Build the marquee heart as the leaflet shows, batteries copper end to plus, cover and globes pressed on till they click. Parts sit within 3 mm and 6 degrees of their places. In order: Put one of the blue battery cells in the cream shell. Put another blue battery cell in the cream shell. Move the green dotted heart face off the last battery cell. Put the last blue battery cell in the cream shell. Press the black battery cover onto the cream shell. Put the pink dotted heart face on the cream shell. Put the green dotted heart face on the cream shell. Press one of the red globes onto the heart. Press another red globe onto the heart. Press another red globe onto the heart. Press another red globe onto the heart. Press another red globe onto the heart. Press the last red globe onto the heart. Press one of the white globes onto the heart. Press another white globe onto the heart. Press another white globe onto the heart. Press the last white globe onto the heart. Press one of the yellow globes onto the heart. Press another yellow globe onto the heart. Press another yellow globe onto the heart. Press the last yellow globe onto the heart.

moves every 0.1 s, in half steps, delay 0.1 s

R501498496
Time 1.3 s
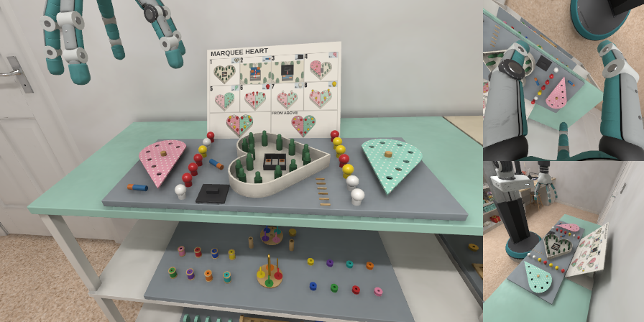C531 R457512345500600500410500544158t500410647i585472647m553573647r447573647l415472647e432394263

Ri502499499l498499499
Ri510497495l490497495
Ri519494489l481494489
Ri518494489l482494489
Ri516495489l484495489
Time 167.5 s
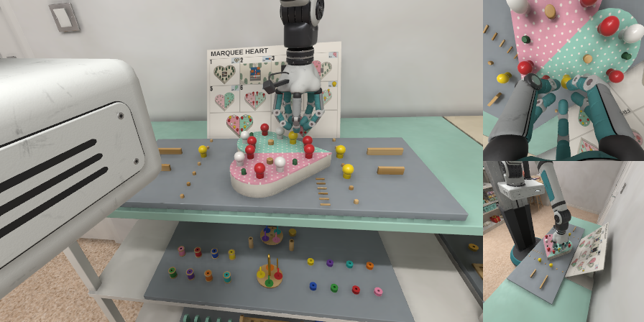C531 R532566401500600501524499597028t500478646i521494646m513517646r487517645l478494645e491432340

R606510480l499499501
R586532483
R561548487500500498500r499501500
R529546492i501500500
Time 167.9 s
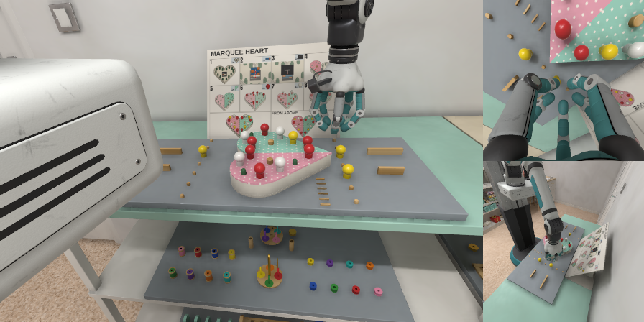C531 R553568398499600500524500597031t500476646i522493646m514519646r486519646l477493646e502440338

R510532497
R500514498
R498504498
hold
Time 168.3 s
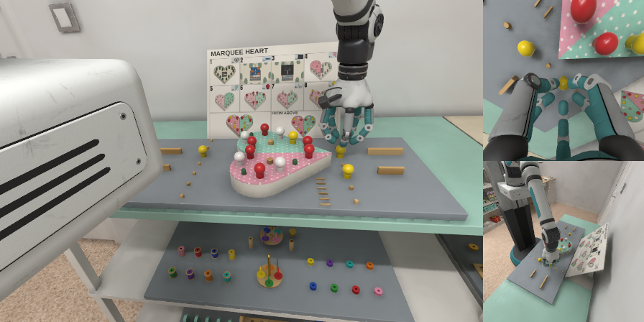C531 R557576397500600500524500597032t500476646i523493646m514519646r485520646l477493647e505447339

hold
R500516498
R500532498
R499532496
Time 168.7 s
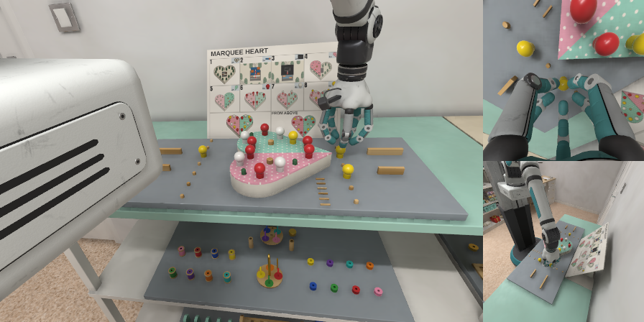C531 R557577397500600500524500597032t500476646i523493646m514519646r485520646l477493647e505448339

R500518498500500500500t500502500i499500500m499499500r501500500l502500500
R498510498t500505500i495501500m497496500r503497500l505501500
R498504498t500508500i492502500r505494500l508503500
R500502498t500505500i495501500m497496500r506492500l505502500
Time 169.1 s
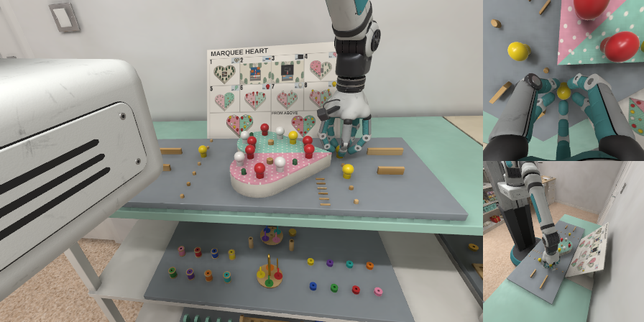C531 R557582397500600500524500597031t500477647i523493646m514519646r486520646l477493647e506452340

R500502498t500505500i495502500m497496500r503496500l505502500
R500502498t500501499i498501499m499498499r500499499l502501499
Rt500512493i484506490m490487490r509488490l517505490
Rt500522486i471510479m482476479r517476479l529509478
